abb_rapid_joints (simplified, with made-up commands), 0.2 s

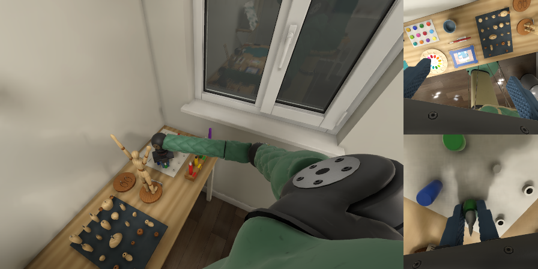R joints 34 37 -53 91 48 -87 58, 745 -240 811, 0 0 -100, -29 -96 0, 19. L joints 145 61 -114 120 123 -99 56, 563 310 1550, 0 0 -100, 0 -100 0, 110. Torso joints 888. Base. Head -37 43. Camera 129 -48 1651, 58 -43 -69, -60 -80 1
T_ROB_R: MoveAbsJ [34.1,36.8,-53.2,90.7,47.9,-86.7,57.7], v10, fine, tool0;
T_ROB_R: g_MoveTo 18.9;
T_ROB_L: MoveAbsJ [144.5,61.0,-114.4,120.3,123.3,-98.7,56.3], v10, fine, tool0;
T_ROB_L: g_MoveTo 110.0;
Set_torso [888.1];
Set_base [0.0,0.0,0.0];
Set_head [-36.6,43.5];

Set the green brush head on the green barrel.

T_ROB_R: MoveAbsJ [35.0,39.0,-53.3,93.3,49.7,-87.9,52.9], v150, fine, tool0;
T_ROB_R: g_MoveTo 0.0;
